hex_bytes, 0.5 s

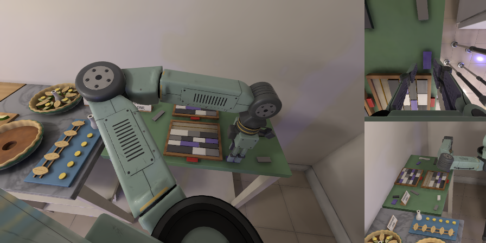R 191 466 265, 0 100 0, -11 0 -99, 38. Base. Head 22 48. Camera 1314, 0 74 67, 100 0 0

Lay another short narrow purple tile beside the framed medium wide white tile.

8418448798177EF800AFC800800800800800
